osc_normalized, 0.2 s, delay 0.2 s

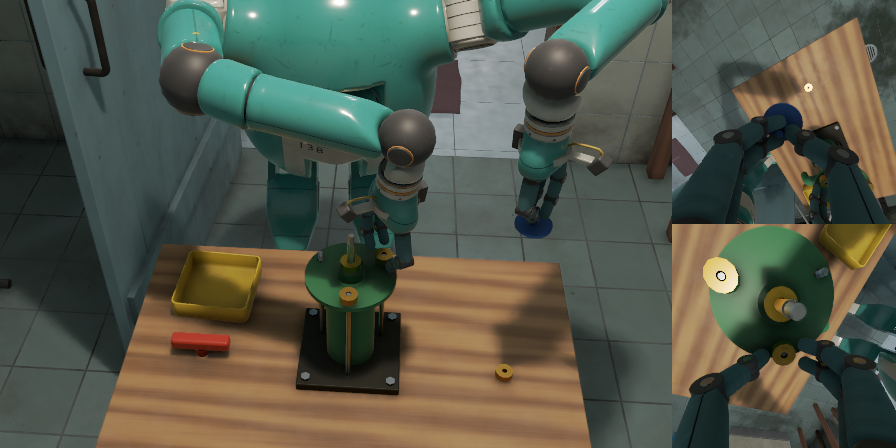R 482 62 206, -16 -7 -98, -91 -38 18, 31, tips 0 -25 145, 12 23 146, -12 23 146. L 505 263 301, -8 7 -99, 81 -58 -11, 0, tips 0 8 145, 12 -7 146, -12 -7 146. Base. Camera 1347 -26 1049, -74 1 -67, 3 100 -1

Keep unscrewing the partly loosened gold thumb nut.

[-0.001, -0.009, -0.004, 0.001, -0.001, -0.543, 0.51, 0.000, 0.000, 0.000, 0.000, 0.000, 0.000, 0.000, 0.000, 0.000, 0.000, 0.000, 0.000, 0.000, 0.000, 0.000, 1.00, 0.000, 0.000, 0.000, 0.000, 0.000, 0.000, 0.000, 0.000, 0.000, 0.000, 0.000, 0.000]
